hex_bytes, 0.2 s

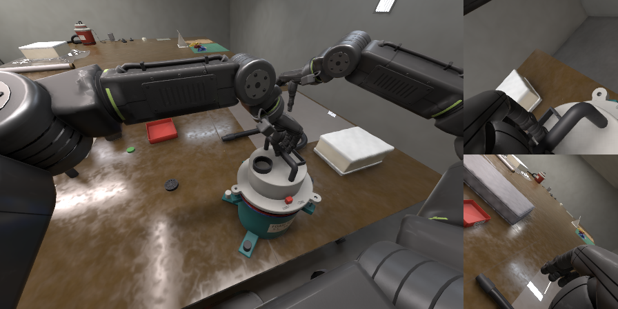R 159 216 496, -14 97 22, -50 -26 82, 81, tips 13 -10 103, 18 89 104, 3 90 105, -11 90 102, -24 88 86. L 123 260 285, -1 100 3, -97 0 -23, 1, tips 13 -31 104, 18 -45 106, 1 -44 105, -10 -48 102, -24 -43 91. Base. Head -20 43. Camera 569, 0 68 73, 100 0 0

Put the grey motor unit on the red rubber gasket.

80080080080080080000080080080080080080080080080080080080080080080080E803877800800800FFF800800800800800800800800800800800800800800800800800800800800
